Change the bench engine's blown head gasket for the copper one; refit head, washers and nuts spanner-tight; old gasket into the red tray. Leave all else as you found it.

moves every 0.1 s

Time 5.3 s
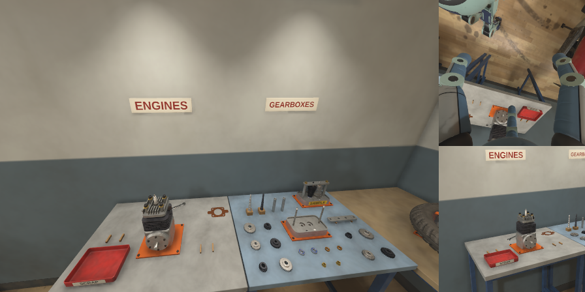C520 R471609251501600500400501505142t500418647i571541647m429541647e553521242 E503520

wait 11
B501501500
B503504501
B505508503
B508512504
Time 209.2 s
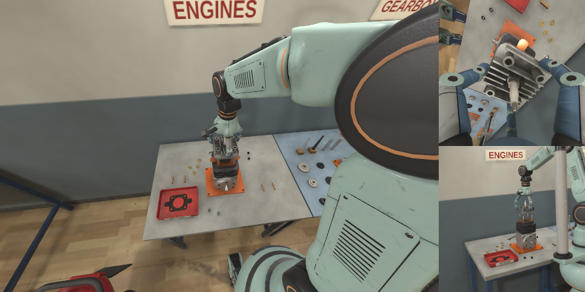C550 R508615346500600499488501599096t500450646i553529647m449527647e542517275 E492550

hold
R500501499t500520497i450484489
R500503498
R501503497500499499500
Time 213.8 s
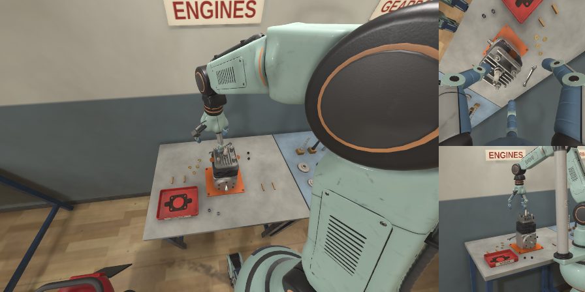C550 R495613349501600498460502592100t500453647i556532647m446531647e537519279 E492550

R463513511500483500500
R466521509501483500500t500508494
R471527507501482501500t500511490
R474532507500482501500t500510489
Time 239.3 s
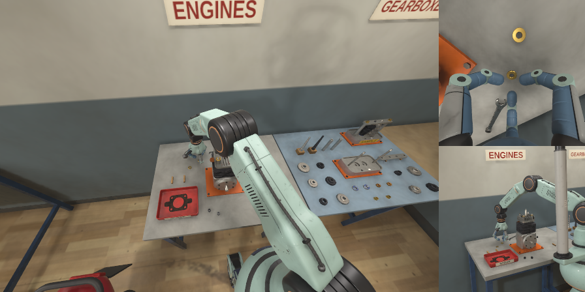C550 R471683378499600499459501591030t500477632i519511632m480512632e510571319 E492550

R500508500
R501516500
R501516500
R500511500
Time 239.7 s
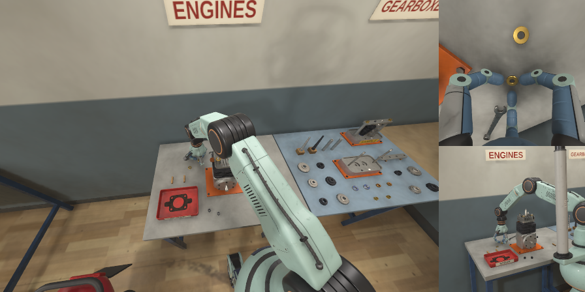C550 R471689378500600499459501591030t500477632i519511632m480512632e509575320 E492550

R500506500
R500504499
R500503500
R500501500
Rm500500501
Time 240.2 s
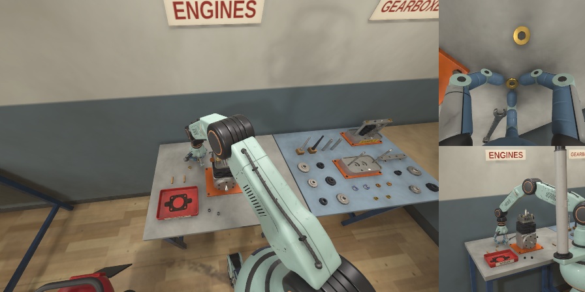C550 R471690378499600499459501591029t500477632i519511632m480511632e509576321 E492550

Rt500500501i501501501
Rt500505501i496498501m503498501
Rm504498500
Rt500505500i496498500m504498500
Rt500504500i495497500m504498500
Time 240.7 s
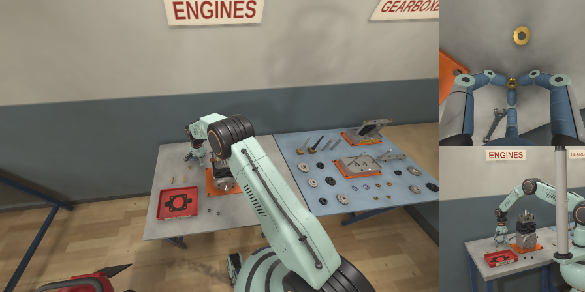C550 R471690378499600499459501591021t500482633i516509633m484510632e509576321 E492550

Rt500503500m504498500
Rt500503500i496498500m504498500
Rt500499500i499500500m504497500
Rt500502498i496498497m503498497
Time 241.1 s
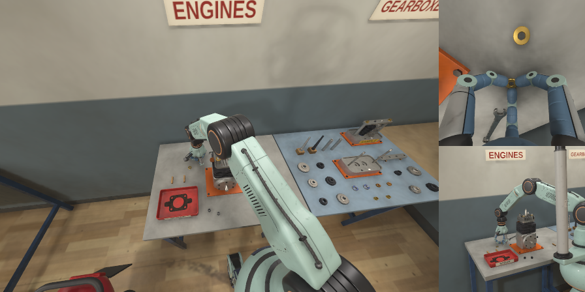C550 R471690378499600499459501591015t500484633i513508633m487508633e509576321 E492550

Rt500503498i496497497m504497497
Rm503498497
Ri495497497m504497497
Rt500504498m505497497
Ri494496496m505497496
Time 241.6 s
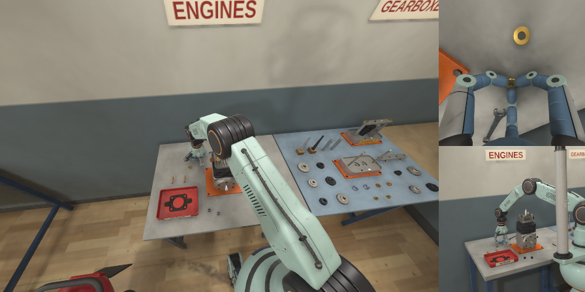C550 R471690378499600499459501591015t500484632i513508632m487508632e509576321 E492550

R500500500t500505497i493495495m506496496
R500495500m507496495
R500488500t500506496i492495494
R500478500t500507496i491495494m508495494
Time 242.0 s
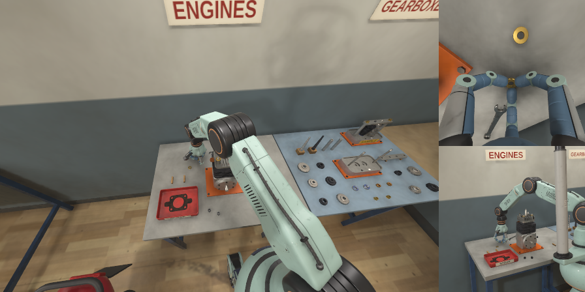C550 R471686378499600499459501591015t500484632i513507632m487508632e509574320 E492550

R500469500i490494493m509495493
R501460499
R502453499
R506449497
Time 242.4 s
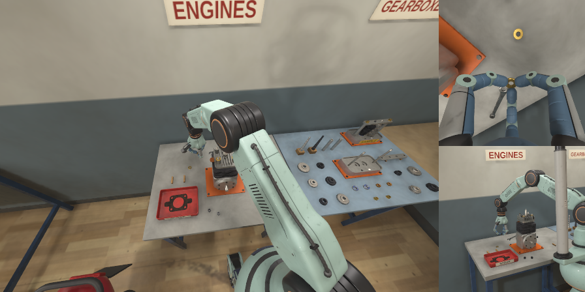C550 R472668378499600499459501591014t500484632i513507632m487508632e512563316 E492550

R509446495
R514447492
R517449491
R519448490
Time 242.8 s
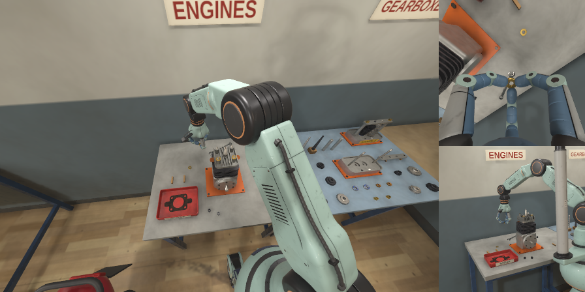C550 R478645375499600499459500591014t500484632i513507632m487508632e518548309 E492550

R520450489
R522450488
R524452487
R528456484t500508495i490493493m510494493
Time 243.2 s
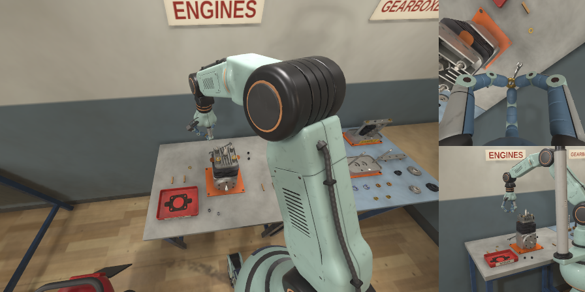C550 R488624369499600499459500591014t500484632i513507632m487508632e527534299 E492550

R532461482
R537471480
R539482479
R538491479
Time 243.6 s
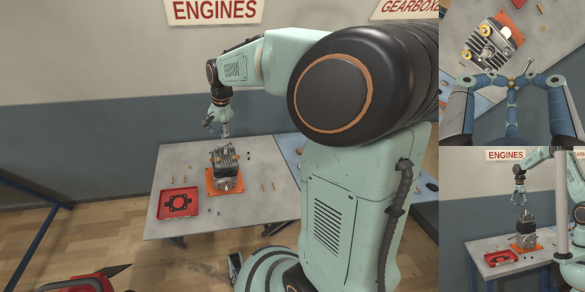C550 R504613360499600499459500591014t500484632i513507633m487507632e537523287 E492550

R533499481
R527506485
R521512489500501499500
R512515494
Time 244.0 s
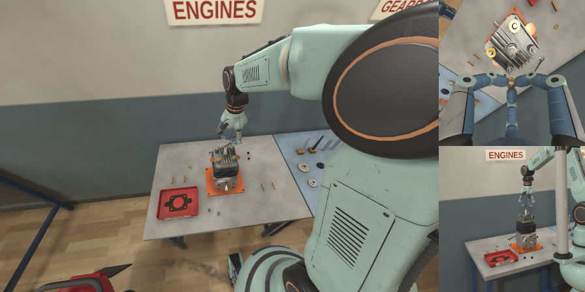C550 R515616354499600499460500591014t500484633i513507633m487507632e542519280 E492550

R504515498
R500510500
hold
hold
hold
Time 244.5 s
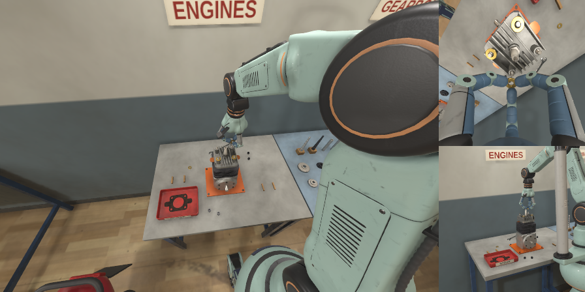C550 R515620354499600499460501592014t500484633i513507633m487507632e542519281 E492550

R500504500
R499507500500499500500
R499509501
R500509501
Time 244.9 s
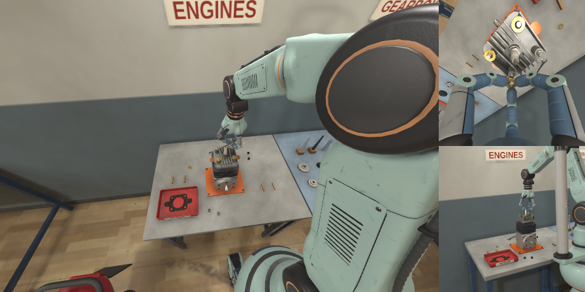C550 R515622354500600499459501591014t500484632i513507633m487507632e542520282 E492550

R500508500
R500506500
R500505500
R500505500
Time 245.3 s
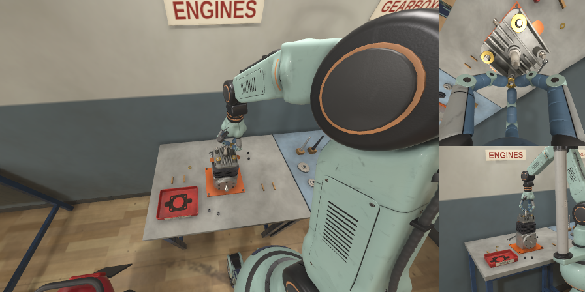C550 R515625354500600499459501591014t500484633i513507633m487507632e541520284 E492550

R500504500
R500504500
R500506500
R500507500
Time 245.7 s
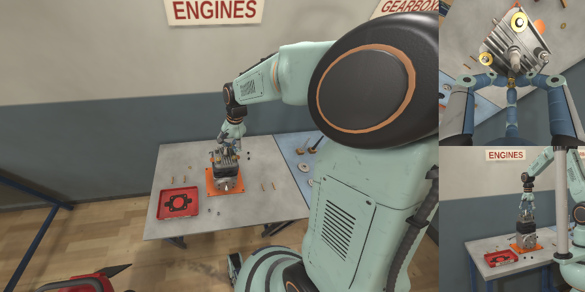C550 R515627354499600499459501591014t500484632i513507633m487507632e541521284 E492550

hold
hold
hold
Rt500506497i493495495m506496496
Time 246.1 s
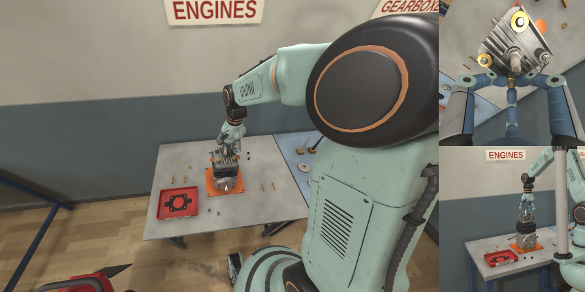C550 R515628354500600499459501591014t500484633i513507633m487507632e541521285 E492550

Rt500502499i498498499m502499499
Rt500499500i501501500m499501500
Rt500496500i503502500m497502500
Rt500494500i506504500m495503500
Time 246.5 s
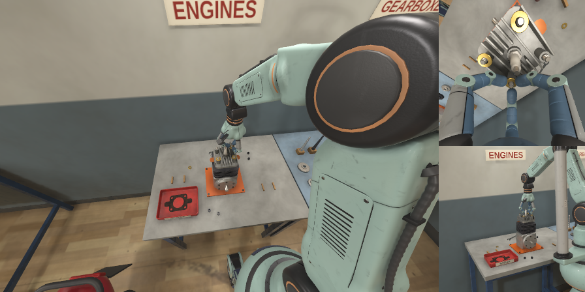C550 R515628354499600499459501591019t500481633i514508633m485509632e541521285 E492550

Rt500494500i507504500m494503500
Ri505503500
hold
hold
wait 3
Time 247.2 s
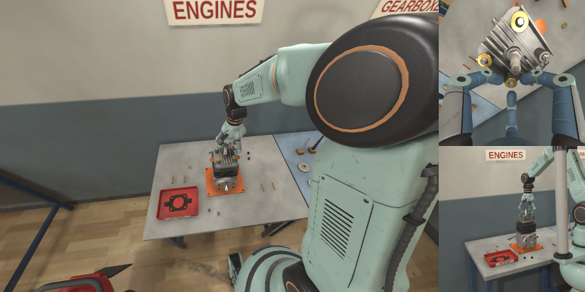C550 R515628354499600499459501591030t500477633i520512633m480511632e541521285 E492550

R500493500
R500485500
R500476500
R497470500499501499500
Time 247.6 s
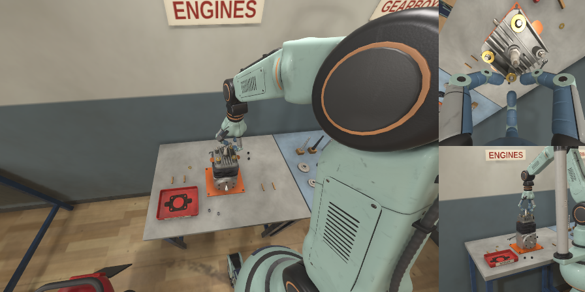C550 R515622354499600499459500591030t500477633i520512633m480511632e542520282 E492550

R485471503499503499500
R470477506500506500500
R458488509500508500500
R452498510500509500500
